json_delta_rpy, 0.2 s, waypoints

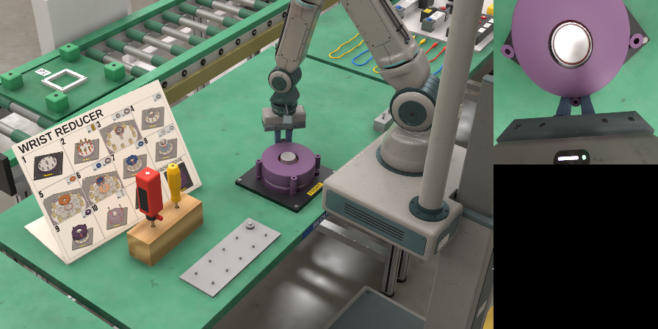R 398 78 50, 2 -2 -100, 66 76 -1, 16. Base. Camera -561 1339 1152, 53 -61 -59, -76 -65 0

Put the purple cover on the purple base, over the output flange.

{"arm": {"position": {"x": -0.3, "y": 0.6, "z": -3.1}, "rotation": {"roll": 1.5, "pitch": 1.3, "yaw": 0.0}, "grip": 0.00}}
